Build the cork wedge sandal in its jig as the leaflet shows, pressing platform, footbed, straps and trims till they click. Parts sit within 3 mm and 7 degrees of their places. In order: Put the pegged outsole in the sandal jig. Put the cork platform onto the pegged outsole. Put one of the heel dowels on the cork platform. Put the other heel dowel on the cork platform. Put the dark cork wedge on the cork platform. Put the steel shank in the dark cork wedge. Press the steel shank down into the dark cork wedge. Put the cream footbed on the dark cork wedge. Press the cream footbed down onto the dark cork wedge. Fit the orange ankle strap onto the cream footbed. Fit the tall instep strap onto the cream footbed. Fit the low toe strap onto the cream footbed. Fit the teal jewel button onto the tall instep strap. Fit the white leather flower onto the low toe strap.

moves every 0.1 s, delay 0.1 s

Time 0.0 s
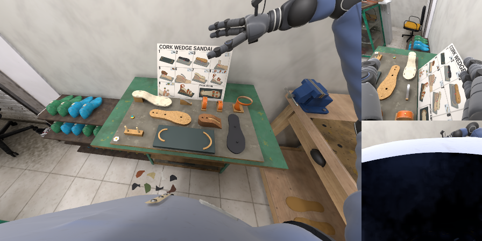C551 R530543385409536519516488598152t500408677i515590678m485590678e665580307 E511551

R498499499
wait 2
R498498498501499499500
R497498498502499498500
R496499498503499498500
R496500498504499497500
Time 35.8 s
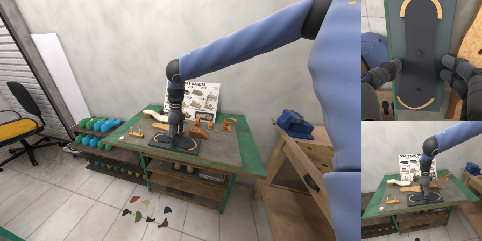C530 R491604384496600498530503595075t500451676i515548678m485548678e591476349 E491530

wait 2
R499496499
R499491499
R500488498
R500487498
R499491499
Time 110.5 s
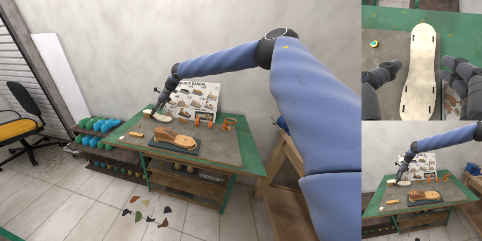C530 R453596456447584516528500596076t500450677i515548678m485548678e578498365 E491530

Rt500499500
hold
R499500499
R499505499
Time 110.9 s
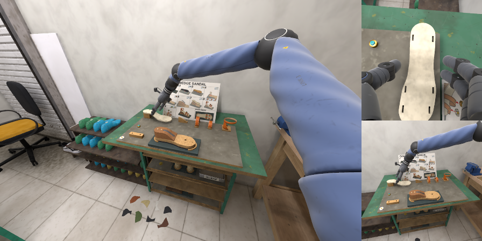C530 R453596456447583516528500596078t500449677i515549678m485549678e578498365 E491530

R500512499
R500516499
R500515499
R499512498
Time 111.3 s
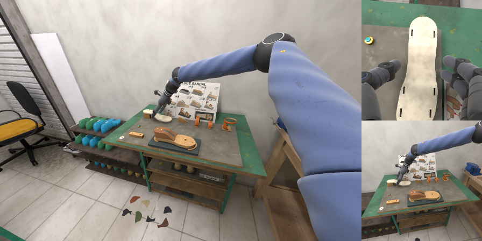C530 R453603456447583516528500596078t500449677i515549678m485549678e578501367 E491530

R499508498
hold
hold
R499498499
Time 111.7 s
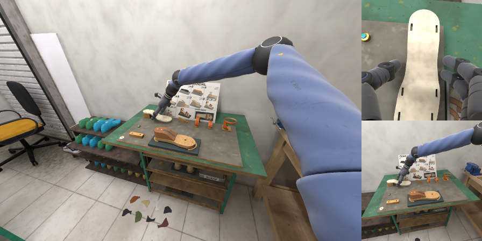C530 R453605456447583516528500596078t500449677i515549678m485549678e578502367 E491530

hold
Rt500504500i500496500m500496500
Rt500505500i500495500m500495500
Rt500505500i500495500m500495500
Rt500505500i500495500m500495500
Rt500505500i500495500m500495500
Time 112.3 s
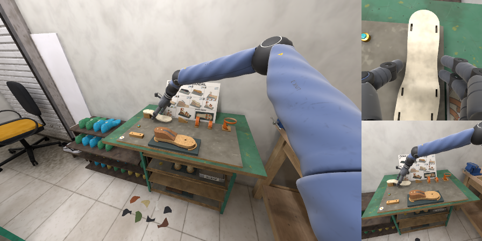C530 R453605456447583516528500596068t500454677i515544678m485544678e578503367 E491530

Rt500505500i500495500m500495500
Rt500505500i500495500m500495500
Rt500505500i500495500m500495500
Rt500500499i500495500m500500499
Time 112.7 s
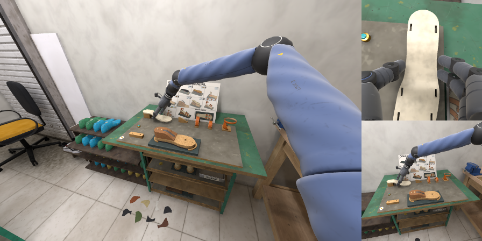C530 R453605456447583516528500596058t500459677i515539678m485541678e578503367 E491530

Ri500495500
Rt500499500i500495500
Ri500499500
Rt500509499i500495499m500494500
Rt500517496i500489497m500488498
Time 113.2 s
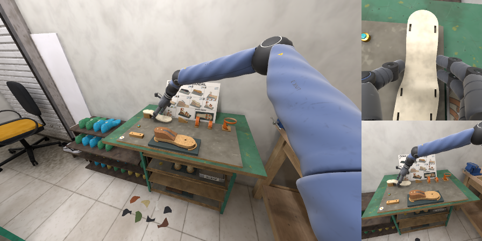C530 R453605456447583516528500596058t500457677i515535678m485541677e578503367 E491530

Rt500523494i500484496m500483497
Ri500484496
Rt500522495i500482496m500482497
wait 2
R499496499
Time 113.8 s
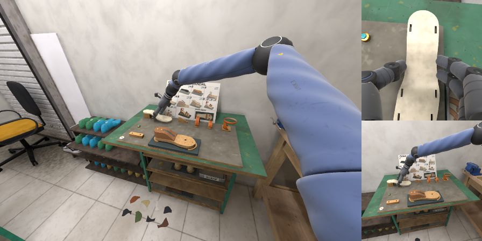C530 R453605456447583516528500596054t500461676i515534678m485539678e578503367 E491530

R499493499
R499490499
R500488498
R500488498
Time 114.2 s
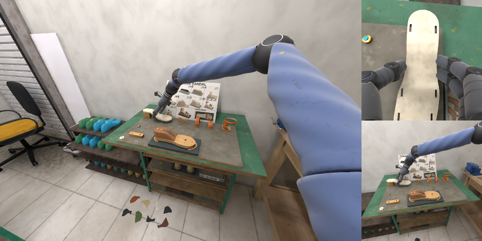C530 R453602456447583516529500596054t500460676i515534678m485539678e578501366 E491530

R499488499
R499490499
R499493499
hold
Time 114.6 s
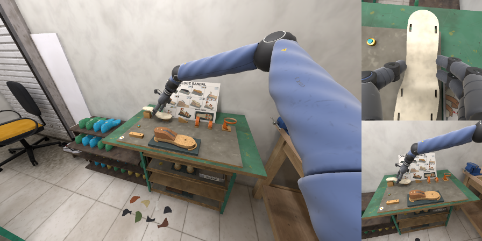C530 R453598456447583516529500596054t500460676i515534678m485539678e578499366 E491530

R499497499
hold
hold
R502488493
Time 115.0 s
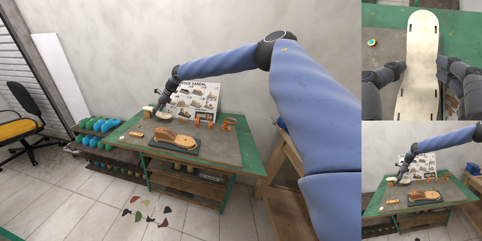C530 R453598456447583516528500596054t500460676i515534678m485539678e578499366 E491530

R506477486
R514472470
R521475455
R526479446
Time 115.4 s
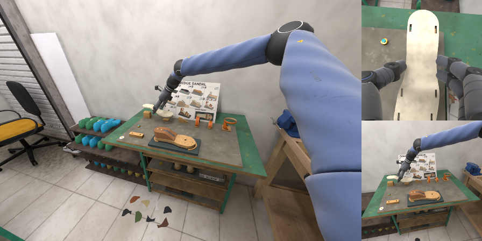C530 R459588444447583517529499596054t500460676i515534678m485539678e589492359 E491530

R526484443
R527490441499500499500
R528494440e541490476
R527497440
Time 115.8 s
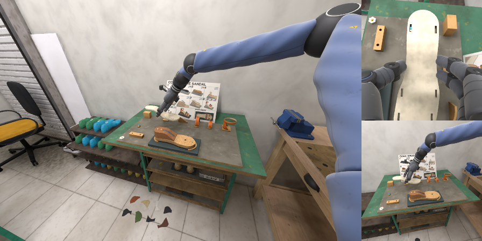C530 R470584420448583518530498596053t500461676i515534678m485539678e608486348 E491530

R528499440499500499500
R528504440
R527508442e536502477
R524513449499499499500
